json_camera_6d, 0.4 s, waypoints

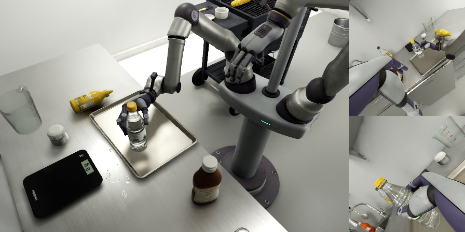R -128 26 885, 27 68 -68, -96 19 -19, 56, tips 21 24 140, 27 97 142, 6 96 143, -16 95 137. L 227 -149 809, 1 69 72, 84 -39 37, 106, tips 17 12 136, 28 -115 137, 6 -116 138, -18 -116 134. Camera 768, -1 -70 -72
{"right": {"position": [-0.128, 0.026, 0.885], "rotation": [-0.007, -0.709, -0.705, -0.963, 0.195, -0.186], "gripper": 0.056, "thumb": [0.021, 0.024, 0.140], "index": [0.027, 0.097, 0.142], "middle": [0.006, 0.096, 0.143], "ring": [-0.016, 0.095, 0.137]}, "left": {"position": [0.227, -0.149, 0.809], "rotation": [-0.536, -0.604, 0.590, 0.844, -0.391, 0.367], "gripper": 0.106, "thumb": [0.017, 0.012, 0.136], "index": [0.028, -0.115, 0.137], "middle": [0.006, -0.116, 0.138], "ring": [-0.018, -0.116, 0.134]}}

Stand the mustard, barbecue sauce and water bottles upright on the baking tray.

{"right": {"position": [-0.129, 0.027, 0.886], "rotation": [-0.007, -0.708, -0.706, -0.963, 0.195, -0.186], "gripper": 0.043, "thumb": [0.020, 0.024, 0.140], "index": [0.027, 0.096, 0.142], "middle": [0.005, 0.097, 0.143], "ring": [-0.016, 0.096, 0.137]}, "left": {"position": [0.227, -0.149, 0.809], "rotation": [-0.536, -0.604, 0.590, 0.844, -0.391, 0.367], "gripper": 0.106, "thumb": [0.017, 0.012, 0.136], "index": [0.028, -0.115, 0.137], "middle": [0.005, -0.116, 0.138], "ring": [-0.018, -0.116, 0.134]}}
